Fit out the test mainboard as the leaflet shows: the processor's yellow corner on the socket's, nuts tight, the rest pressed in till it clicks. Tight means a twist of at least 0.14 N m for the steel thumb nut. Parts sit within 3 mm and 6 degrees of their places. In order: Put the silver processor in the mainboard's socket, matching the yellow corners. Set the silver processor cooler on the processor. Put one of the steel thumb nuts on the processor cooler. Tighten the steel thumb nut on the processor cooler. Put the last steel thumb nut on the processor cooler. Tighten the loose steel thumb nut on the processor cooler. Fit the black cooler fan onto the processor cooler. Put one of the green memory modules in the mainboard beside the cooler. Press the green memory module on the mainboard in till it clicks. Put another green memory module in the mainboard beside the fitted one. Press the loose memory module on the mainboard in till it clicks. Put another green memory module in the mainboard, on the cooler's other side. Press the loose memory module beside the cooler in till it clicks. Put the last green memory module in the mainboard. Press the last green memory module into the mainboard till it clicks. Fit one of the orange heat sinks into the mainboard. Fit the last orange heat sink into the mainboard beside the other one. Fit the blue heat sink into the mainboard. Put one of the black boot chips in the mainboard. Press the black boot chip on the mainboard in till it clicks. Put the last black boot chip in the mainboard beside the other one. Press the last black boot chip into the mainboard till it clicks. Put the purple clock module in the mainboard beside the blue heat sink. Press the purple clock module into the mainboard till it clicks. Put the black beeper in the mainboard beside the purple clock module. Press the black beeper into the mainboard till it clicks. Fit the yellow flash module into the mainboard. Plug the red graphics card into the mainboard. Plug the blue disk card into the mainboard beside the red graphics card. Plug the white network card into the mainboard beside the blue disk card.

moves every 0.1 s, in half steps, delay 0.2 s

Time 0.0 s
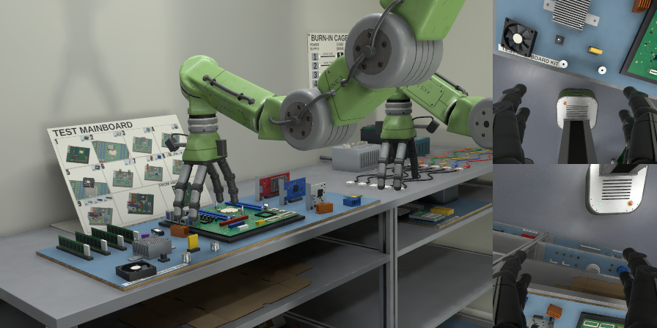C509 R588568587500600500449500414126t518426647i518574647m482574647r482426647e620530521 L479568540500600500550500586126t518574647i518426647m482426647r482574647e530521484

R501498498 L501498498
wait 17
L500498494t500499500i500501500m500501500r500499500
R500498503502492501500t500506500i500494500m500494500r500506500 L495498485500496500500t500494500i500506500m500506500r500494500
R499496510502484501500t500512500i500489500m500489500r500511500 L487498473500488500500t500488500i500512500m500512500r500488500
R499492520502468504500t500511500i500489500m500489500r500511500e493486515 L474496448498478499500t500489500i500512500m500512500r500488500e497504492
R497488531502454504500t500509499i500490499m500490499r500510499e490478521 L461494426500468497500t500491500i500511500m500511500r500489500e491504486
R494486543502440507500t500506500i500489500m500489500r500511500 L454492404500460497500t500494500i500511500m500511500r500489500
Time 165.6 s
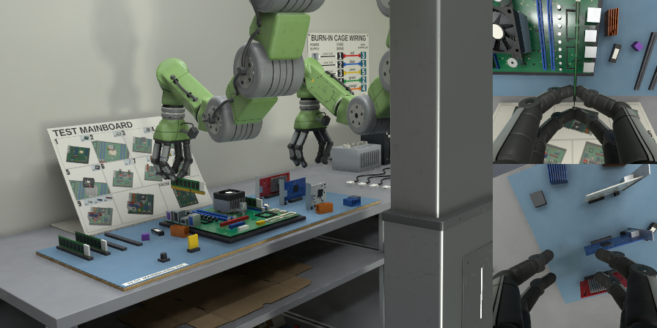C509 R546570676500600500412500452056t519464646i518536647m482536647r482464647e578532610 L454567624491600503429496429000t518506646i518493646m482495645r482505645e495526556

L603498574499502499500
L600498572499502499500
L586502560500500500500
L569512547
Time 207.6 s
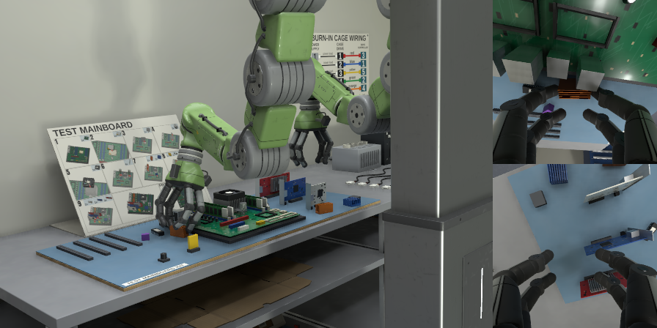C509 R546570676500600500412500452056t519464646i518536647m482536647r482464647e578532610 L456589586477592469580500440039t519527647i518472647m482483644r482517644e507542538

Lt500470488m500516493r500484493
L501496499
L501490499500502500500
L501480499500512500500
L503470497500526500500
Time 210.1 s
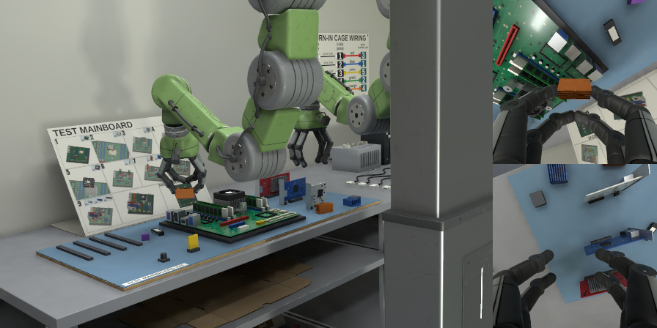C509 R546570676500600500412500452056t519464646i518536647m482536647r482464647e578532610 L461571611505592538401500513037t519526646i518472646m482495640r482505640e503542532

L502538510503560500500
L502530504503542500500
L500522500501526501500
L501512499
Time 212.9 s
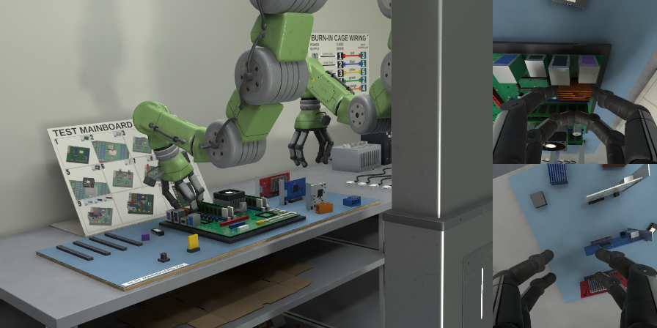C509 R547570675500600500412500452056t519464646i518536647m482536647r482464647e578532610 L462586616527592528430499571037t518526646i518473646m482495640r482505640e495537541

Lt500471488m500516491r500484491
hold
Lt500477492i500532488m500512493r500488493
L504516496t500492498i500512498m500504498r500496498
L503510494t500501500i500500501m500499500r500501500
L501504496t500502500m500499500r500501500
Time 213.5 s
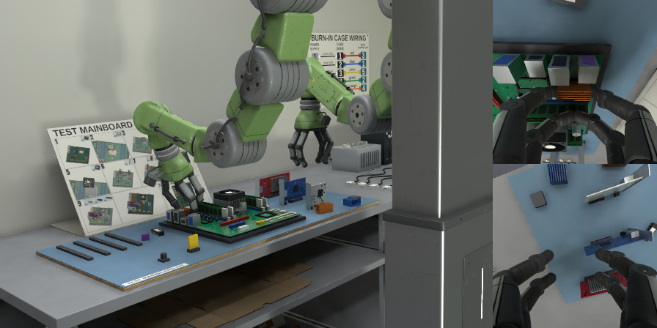C509 R546570676500600500412500452056t519464646i518536647m482536647r482464647e578532610 L462586616526593527430499571037t518525646i518472646m482495640r482505640e495537541

L500496497t500502500i500499500m500499500r500501500
L500490497t500502500i500499500m500498500r500502500
L501490496t500505500i500496499m500492501r500508501
L501492496t500506500i500493499m500480504r500520504
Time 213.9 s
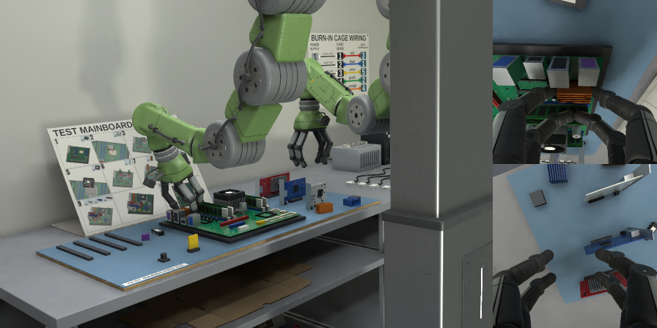C509 R546570676500600500412500452056t519464646i518536647m482536647r482464647e578532610 L462587616527592527430500571042t518528646i518470647m482493641r482507641e495537541

L501492499t500503500i500494500m500480505r500520505
L500492500i500498501m500484504r500516504
L500488500i500502501m500491502r500509502
L500484497i500504500m500495501r500505501
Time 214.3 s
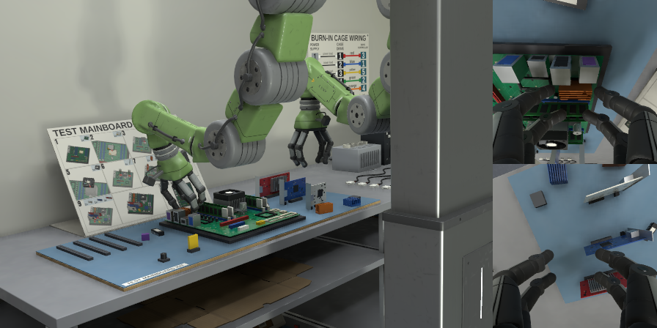C509 R546570676500600500412500452056t519464646i518536647m482536647r482464647e578532610 L462585616527592527430500571053t518533646i518464646m482477644r482523644e495537541

L500480497i500503500
L500480497m500498500r500502500
L501482499
hold
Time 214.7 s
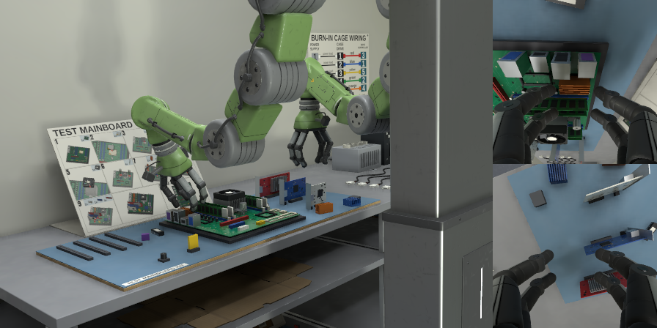C509 R546570676500600500412500452056t519464646i518536647m482536647r482464647e578532610 L461582616527592527430500571051t518533646i518466647m482468647r482532647e494536541

hold
hold
hold
hold
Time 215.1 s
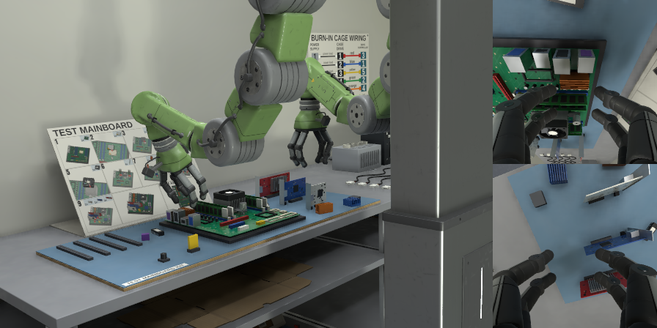C509 R546570676500600500412500452056t519464646i518536647m482536647r482464647e578532610 L462580616527592527430500571050t518533646i518467647m482467646r482533646e494536541

L500496497
R500496497 Le496510504
Le496518504
Re496512507 Le493528507
Re496512507 Le492528509
Re497510506 Le492530509
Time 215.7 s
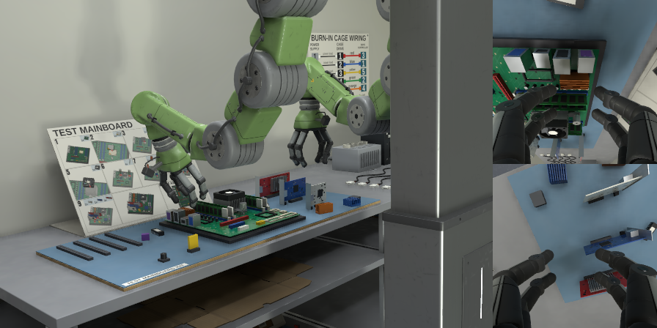C509 R546570676500600500412500452056t519464646i518536647m482536647r482464647e578532610 L462580616527592527430500571050t518533646i518467647m482467646r482533646e494538542

Re497504506 Le490528510
R503500497e497502503 Le490528510
Re499502504 L503500497e492524511
Re499502504 Le493518510
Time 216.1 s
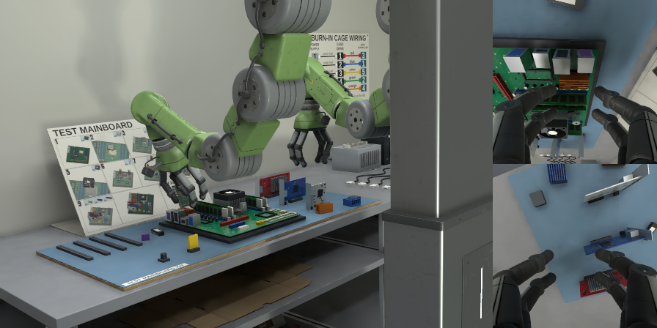C509 R546570676500600500412500452056t519464646i518536647m482536647r482464647e577535611 L461580616527592527430499571050t518533646i518467647m482467646r482533646e493544543

Re499500504 Le495512509
hold
hold
hold
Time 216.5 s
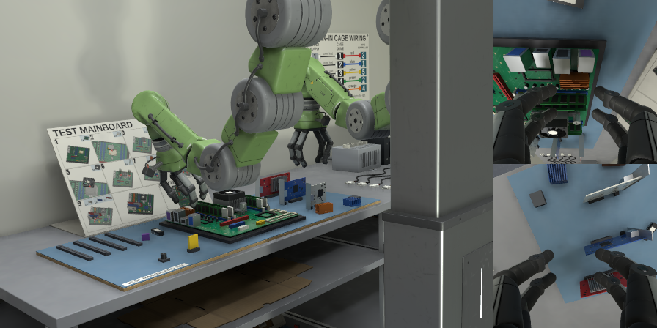C509 R546570676500600500412500452056t519464646i518536647m482536647r482464647e577535611 L462580616527592527430499571050t518533646i518467647m482467646r482533646e492549544

hold
R500486497
R500474494503500500500
R495468479506500503500
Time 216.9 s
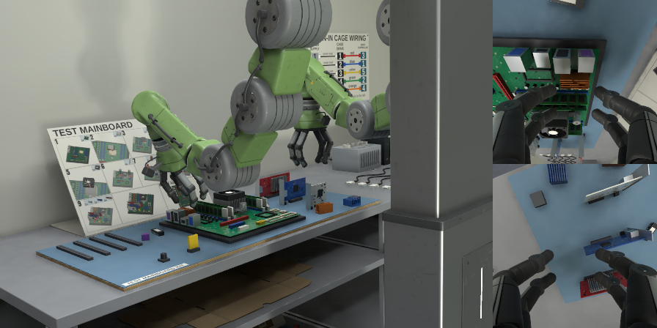C509 R546570676500600500412500452056t519464646i518536647m482536647r482464647e577535611 L462580616527592527430500571050t518533646i518467647m482467646r482533646e492549544

R492470459509500505500
R491480428514500508500e521512432
R494492403519500510500e538528403
R502500383520500511500e550546387 Le497500503
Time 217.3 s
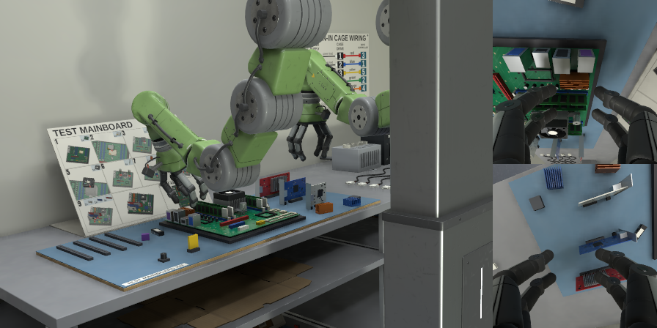C509 R545564671497600505412500452056t519464646i518536647m482536647r482464647e579532606 L462580616527592527430500571050t518533646i518467647m482467646r482533646e492549544

R510502377520500511500e560550388 Le499498501
R516504382517500511500e570536392 Le499494501
R518512395514500508500e573522404 Le500494500
R515538418513500507500e572532419 L500500500e500494500
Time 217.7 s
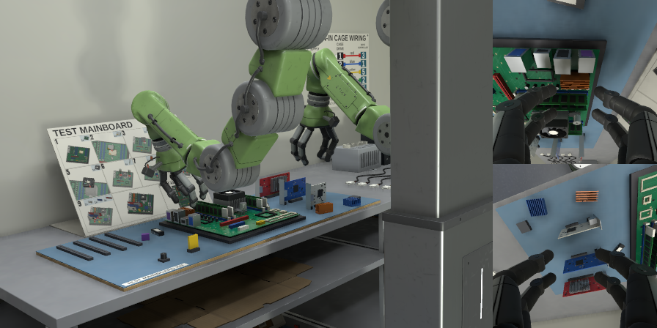C509 R545563647490597521412501452056t519464646i518536647m482536647r482464647e589541584 L462580616527592527430500571050t518533646i518467647m482467646r482533646e492549544

R513566437513500507500
R509582462510500507500
R505580480510500507500
R504566490506500506500
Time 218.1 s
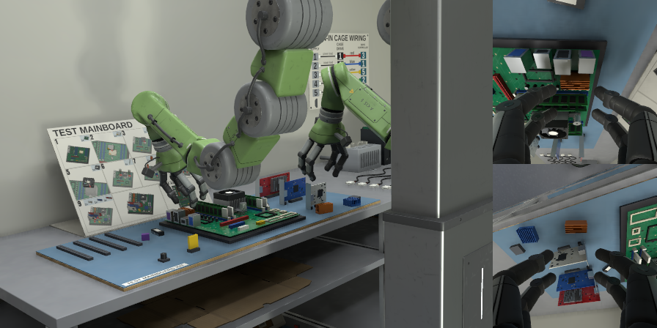C509 R548572632484594531412501452056t519464646i518536647m482536647r482464647e604548566 L462580616527592527430500571050t518533646i518467647m482467646r482533646e492548544

R501546493503500503500
R501526496501500501500
R501512499
R503504500
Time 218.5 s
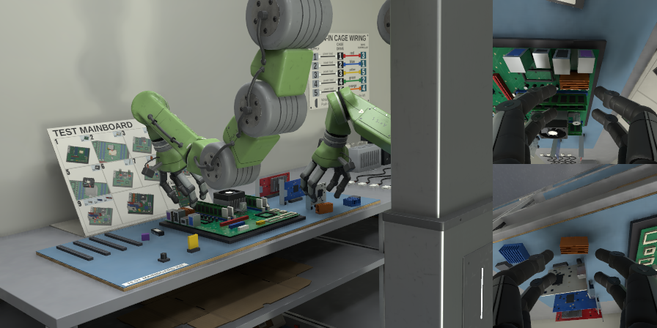C509 R548585631482592534412500453056t519464646i518536647m482536647r482464647e612552559 L461580616527592527430500571050t518533646i518467647m482467646r482533646e492548544

R501502499
hold
hold
hold
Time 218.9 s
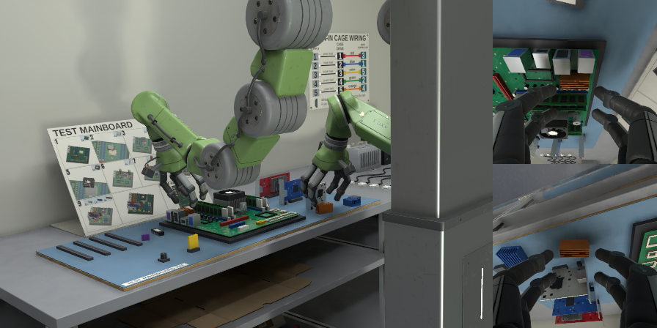C509 R549586631482592534412500452056t519464646i518536647m482536647r482464647e613552559 L461580616527592527430500571050t518533646i518467647m482467646r482533646e492548544

hold
hold
R501500501
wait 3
R501506501
R499512504
R499514504
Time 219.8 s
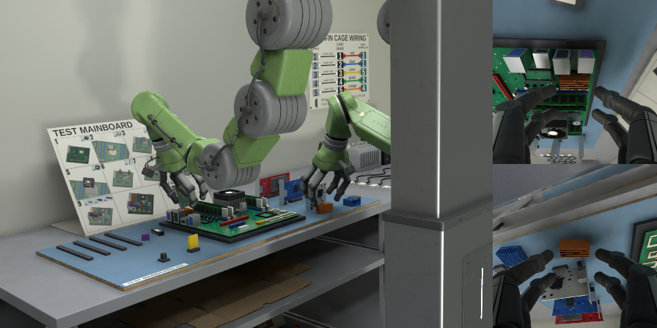C509 R549586631482592534412500452056t519464646i518536647m482536647r482464647e613552559 L461580616527592527430500571050t518533646i518467647m482467646r482533646e492548544

R500514500
R501510499
R500506497
hold
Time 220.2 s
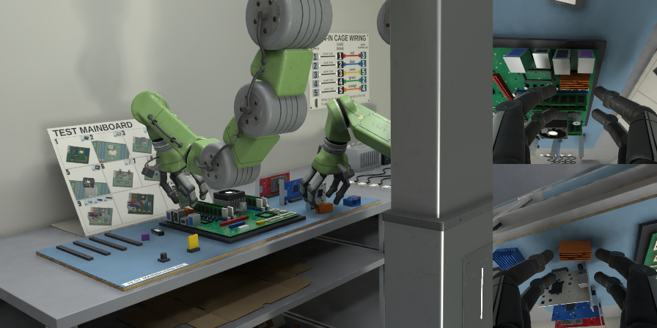C509 R548589632482592534412500453056t519464646i518536647m482536647r482464647e613553559 L461580616527592527430500571050t518533646i518467647m482467646r482533646e492548544

hold
hold
Rt500505500i500494500m500494500r500506500 Lt500495500i500506500m500505500r500495500
Rt500511500i500489500m500489500r500511500 Lt500490500i500511500m500511500r500489500
Rt500512500i500488500m500488500r500512500 Lt500495501i500504500m500504500r500496500
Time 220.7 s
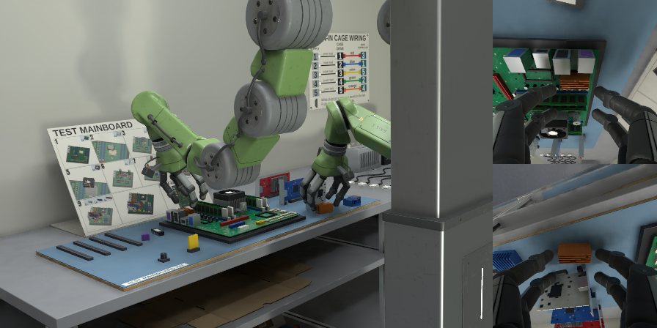C509 R548590632482592534412500452055t519464646i518536647m482536647r482464647e613553559 L461580616527592527430500571050t518533646i518467647m482467646r482533646e492548544

Rt500511500i500489500m500489500r500511500 Lt500493499i500511498m500511498r500489498
Rt500506498i500489497m500491497r500509497 Lt500499500i500502500m500502500r500498500
Rt500516494i500474490m500479491r500521491 Lt500497499i500504499m500504499r500496499
Rt500526488i500461481m500469484r500531484 Lt500488497i500516495m500516495r500484495
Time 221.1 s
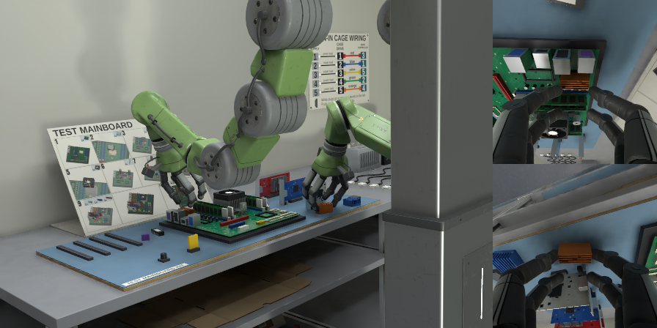C509 R548589632482592534412500452040t519473647i518529648m482523647r482477647e613553559 L461580616527592527430500571031t518524646i518477646m482477646r482523646e492548544

R503498500500500500500t500527488 Lt500499501i500500501m500501501r500499501
R506500503m500476489r500512494 Lt500497500i500505500m500504500r500496500
Ri500462482m500479490r500501501 Lt500505502i500492503m500493503r500507503
Rm500480491 L506492500
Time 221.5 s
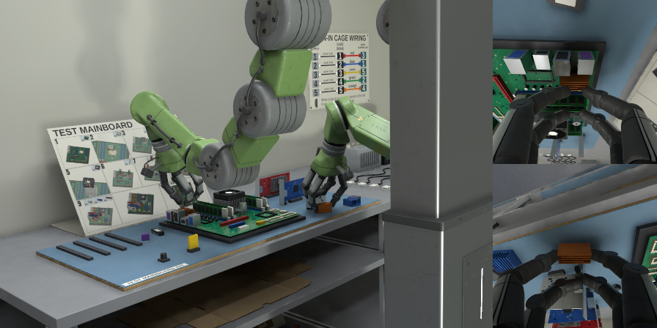C509 R547589631481592534413500452037t519473646i518527646m482514643r482503634e613553559 L461580616527592527430500571018t518519646i518484645m482484645r482516645e492548544

L506480500500498500500i500495501
R509498503 L497466489497490503500
R507492504 L484454471494476506500m500499500r500501500
R507476504 L472454445490458507500
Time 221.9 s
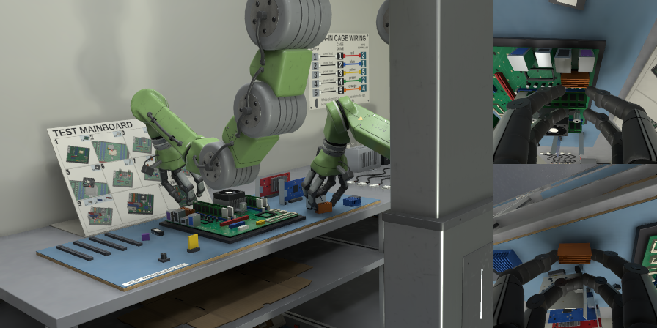C509 R547589631481592534413500451037t519473646i518527646m482515643r482503636e613553559 L461578616527592528429500571027t518522647i518479647m482480647r482520647e492548544

R509456503 L459462422486442509500
R503434497500498500500t500526490i500463482m500481489r500505497 L453476408482430507500
R496414496500492500500 L447488405477424506500
R480418492500484500500 L447496408477422503500
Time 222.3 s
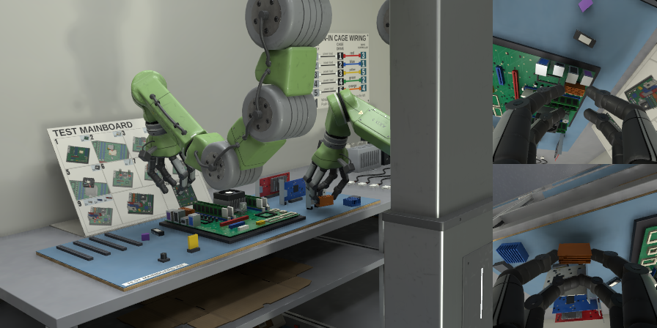C509 R549583632481592534412500452037t519473646i518527646m482509642r482499637e612552559 L454569603512595527410499544027t518522647i518478647m482479647r482521647e493547539

R457442484500474500500 L446498409476422502500
R430470475500462500500 L444500408474422498500
R406486465500448500500 L443500406477422495500
R390496458500436500500 L446502409480432495500
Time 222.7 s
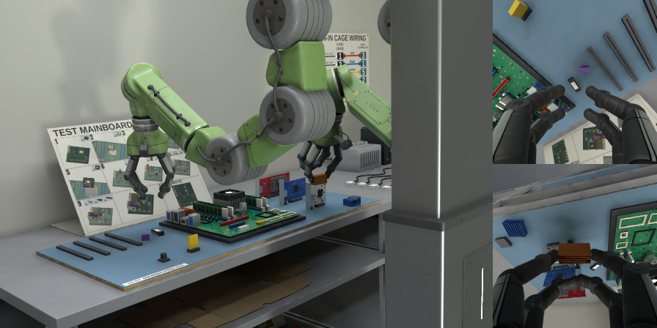C509 R542569629477592531420500440037t519473646i518527646m482508641r482498637e607550565 L443568584499599515401500490027t518522647i518478647m482479647r482521647e496543532

R383498454499428501500 L452502418483448495500
R383498454499422501500 L465500436489466495500
R382496456499416501500 L478502457494480497500
R382498456500414503500 L490506476497490500500
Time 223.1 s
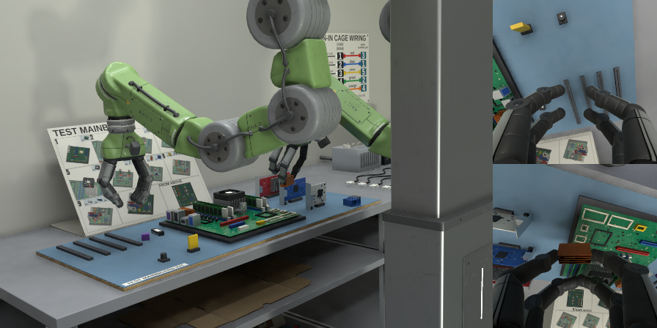C509 R519569621466592518455500411037t519473646i518527646m482508641r482498637e598551575 L432569567500600502414501449027t518522647i518478647m482479647r482521647e493536528

R383498457499416504500 L496508490
R383498457499418504500
R382496459497422503500
R393500461500432503500
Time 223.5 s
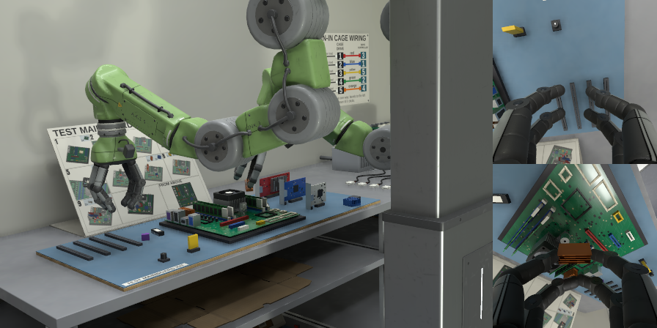C509 R494569611462592495513500401037t519473646i518527646m482508641r482498637e581549584 L429570562500600500418501443027t518522647i518478647m482479647r482521647e492535526

R410506466500446503500
R436524474500458503500
R460550484500464503500 L504498498
R480562492500472503500
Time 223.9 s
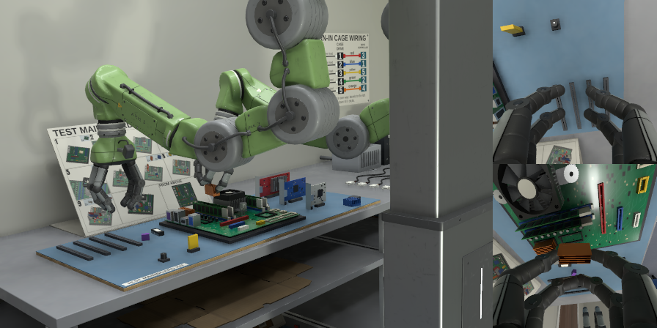C509 R473570603469592478555499416037t519473646i518527646m482508641r482498637e561542591 L429570562500600500418500443027t518522647i518478647m482479647r482521647e492535527

R493554499500480503500
R501536501500490503500
R503520503500496503500
R503510500
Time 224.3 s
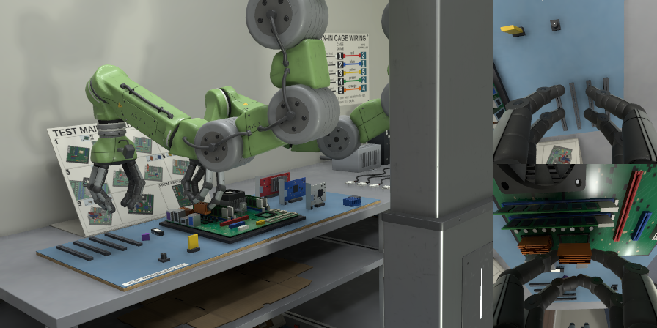C509 R469581601473592473570499428037t519473646i518527646m482508641r482498637e556543592 L429570562500600500418500443027t518522647i518478647m482479647r482521647e492535526

hold
hold
hold
hold
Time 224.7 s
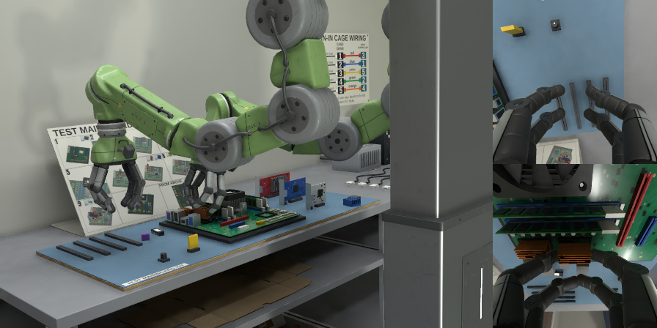C509 R469583601472592473570500429037t519473646i518527646m482508641r482498637e556544592 L429570562500600500418500443027t518522647i518478647m482479647r482521647e492535526

hold
R504500501 L506498503
hold
R504498501
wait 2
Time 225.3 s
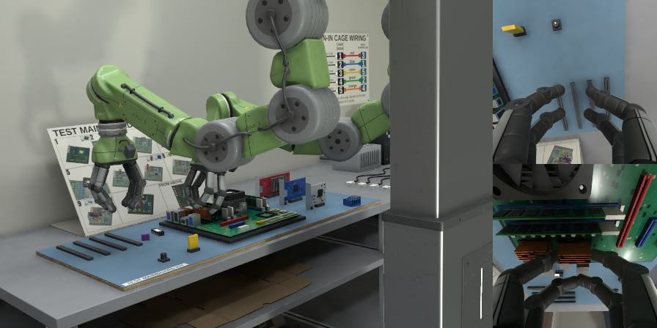C509 R469583601472592473570500429037t519473646i518527646m482508641r482498637e557544592 L430570563500600500418500443027t518522647i518478647m482479647r482521647e492535527

R501500499
R501502496
hold
R503502500
R503502500
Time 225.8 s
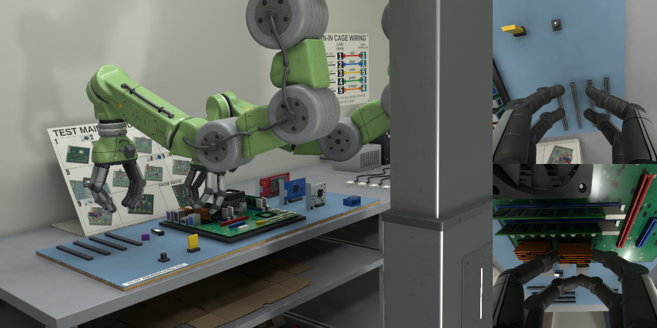C509 R469584601472592473570500429037t519473646i518527646m482508641r482498637e557544592 L429570563500600500418500443027t518522647i518478647m482479647r482521647e492535527

R503504500
R503504500
R503502500
hold
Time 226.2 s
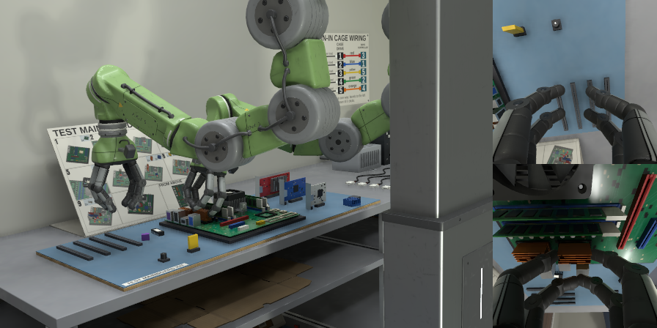C509 R469584601472592473570500429037t519473646i518527646m482508641r482498637e557544592 L429570563500600500418500443027t518522647i518478647m482479647r482521647e492535527

hold
Rt500513496i500480493m500492495r500504498
Rt500499500i500499500m500499500r500501500
Ri500501500m500501500r500499500
Rt500499500i500501500m500501500r500498500
Rt500499500i500501500m500501500r500497501
Rt500498500i500502500m500502500r500497501
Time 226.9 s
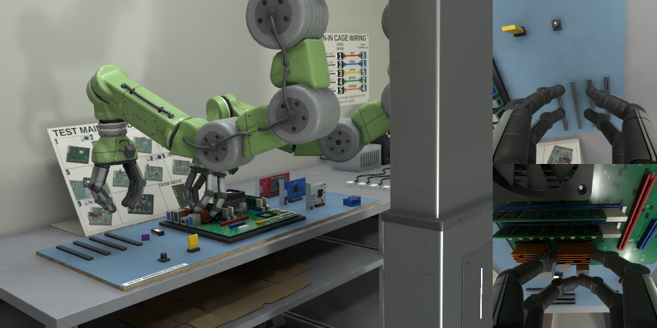C509 R469585601472592473570500429041t519471646i518528647m482510642r482498637e557544592 L429570563500600500418500443027t518522647i518478647m482479647r482521647e492535527

Rt500493500i500506500m500514502r500484505
Rm500518503r500478507
Ri500503500m500517504r500478507
Rt500495501i500499500m500511502r500485504
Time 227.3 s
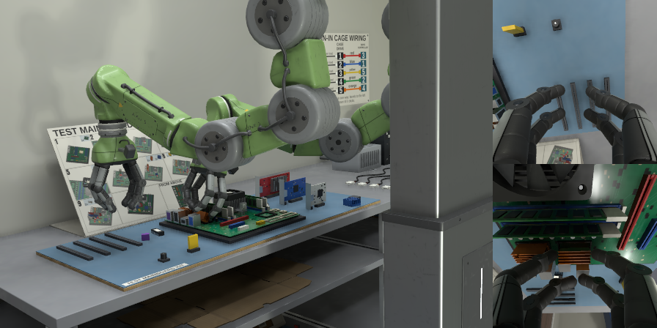C509 R469585601472592473570500429046t519469646i518531647m482514643r482492639e557544592 L429570563500600500418500443027t518522647i518478647m482479647r482521647e492535527

Rt499494501i500499500m500506501r500491502
Ri500499500r500495501
Rt499493501
Rt500493501
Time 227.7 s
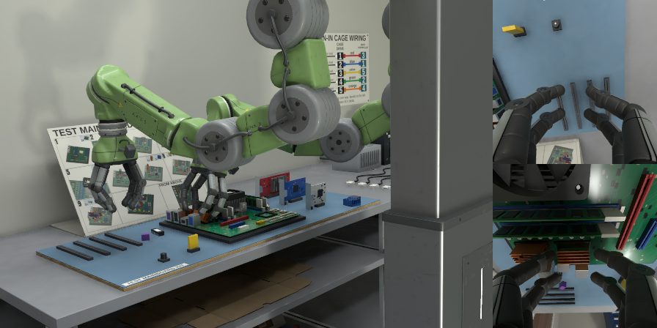C509 R469585601472592472570500429050t519467646i518533647m482531646r482470646e557544592 L430570562500600500418500443027t518522647i518478647m482479647r482521647e492535527

Rt500492501m500501500r500499500
R499498501
R499496501t500491501
R499494501
R499490501t500491501
R499484501503500500500t500491501
R500482500506504497500t500491501
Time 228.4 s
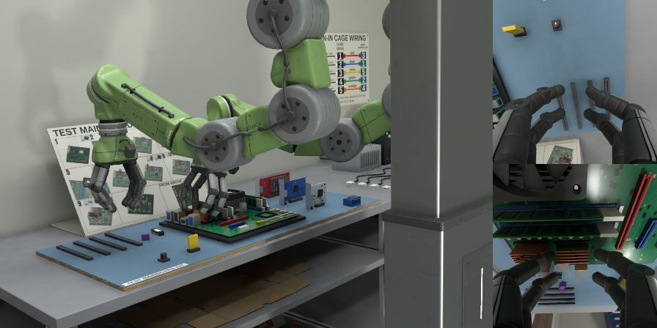C509 R469584601472592472570499428051t518466646i518533647m482533646r482467646e557544592 L430570562500600500418500443027t518522647i518478647m482479647r482521647e492535527

R500482497508510494500
R501488490511516488500
R501492482515522481500t500498500
R502496477517528477500t500507499
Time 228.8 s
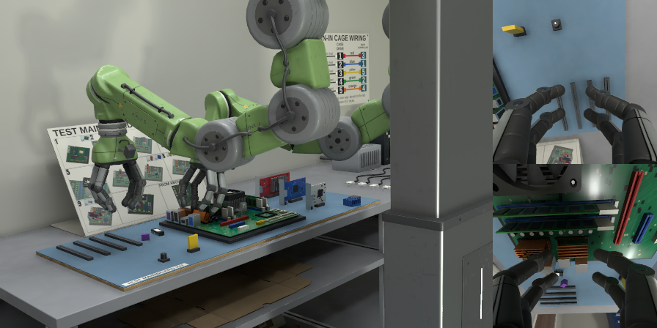C509 R469582600474593476567500426057t518460647i518533647m482533646r482467646e556543591 L429570563500600500418500443027t518522647i518478647m482479647r482521647e492535527

R502496474516530474500t500509499
R502498477515530476500t500508499
R501500482514526477500
R503504486510520481500
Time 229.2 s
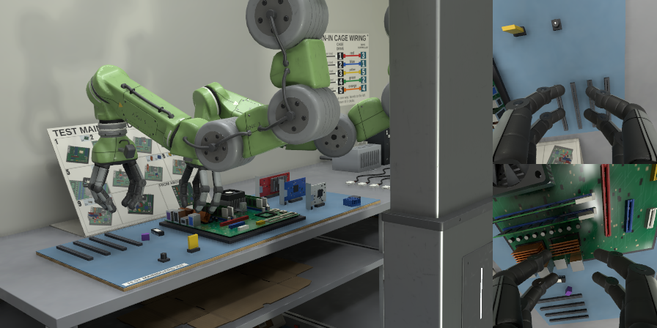C509 R469581597485598490552500415054t518463647i518533647m482533646r482467646e551540587 L429570563500600500418500443027t518522647i518478647m482479647r482521647e492535527

R503504489505514486500
R504506493503508491500
R501502499501504496500
R503502500
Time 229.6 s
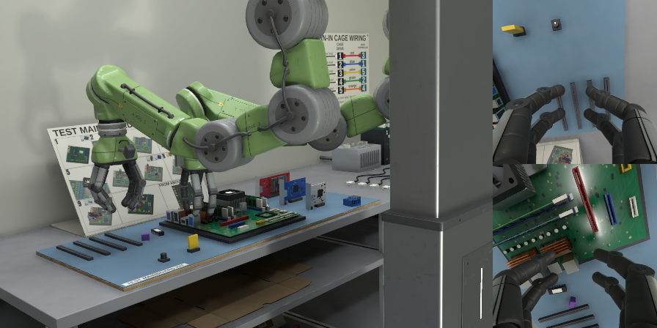C509 R470582594498600499539500408050t518467646i518533647m482533646r482467646e546536584 L429570562500600500418500443027t518522647i518478647m482479647r482521647e492535527

hold
hold
hold
R503506500
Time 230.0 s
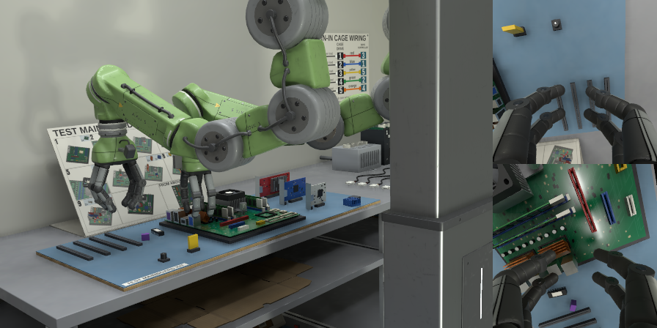C509 R470583594500600500537500407050t518467646i518533647m482533646r482467646e545536584 L429570563500600500418500443027t518522647i518478647m482479647r482521647e492535527

R506514500
R506518500
R507522498
R507526498t500499501
R507530498t500499502 L500500500
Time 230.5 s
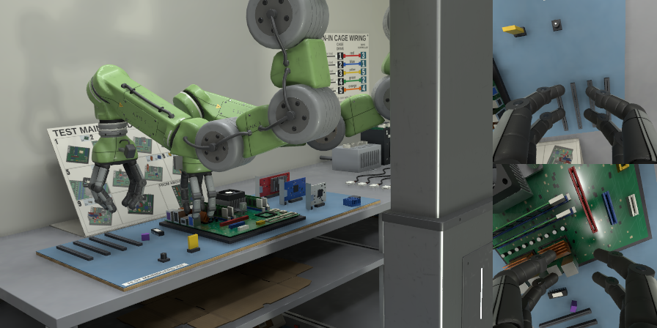C509 R470583594499600501537501407050t518468646i518533647m482533646r482467646e545536584 L430570562500600500418500443027t518522647i518478647m482479647r482521647e492535527

hold
hold
Rt500498503
Rt500497503
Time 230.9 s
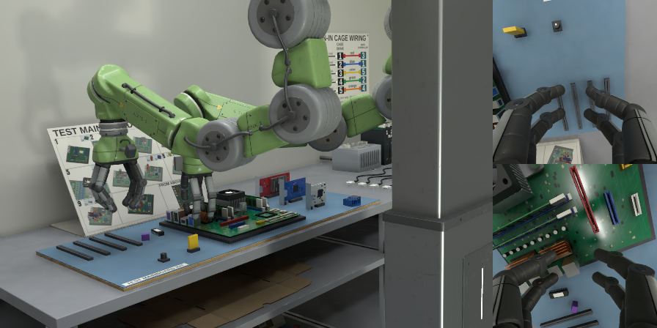C509 R469584594498600503536503407049t518468645i518533647m482533646r482467646e545537584 L430570562500600500418500443027t518522647i518478647m482479647r482521647e492535527

hold
R511532497t500496503
R511536497
R510538498t500496503
R510540498
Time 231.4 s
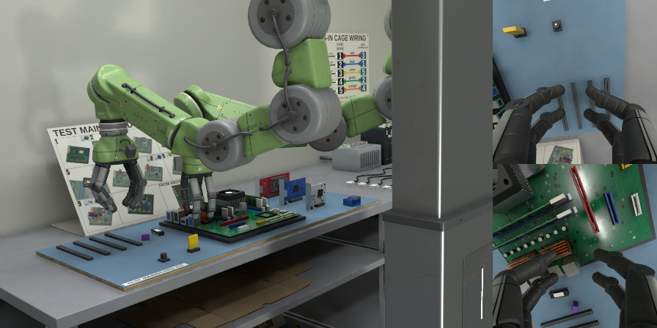C509 R470583594498600503536504407049t518468646i518533647m482533646r482467646e545537584 L430570562500600500418500443027t518522647i518478647m482479647r482521647e492535527

hold
Rt500495503
hold
hold
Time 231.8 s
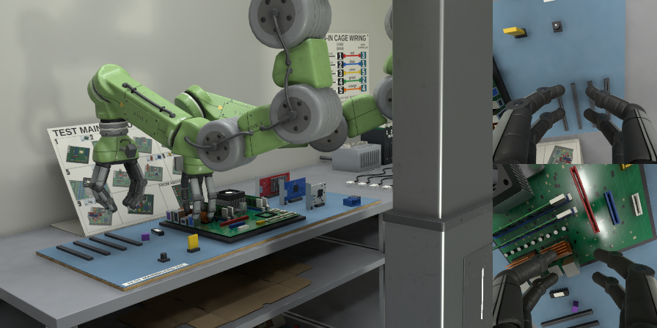C509 R470584594498600504536505407049t518468646i518533647m482533646r482467646e545537583 L430570562500600500418500443027t518522647i518478647m482479647r482521647e492535527

R510532498t500494503
R507526498
R506516500
R503508500
R503500500
R503496500
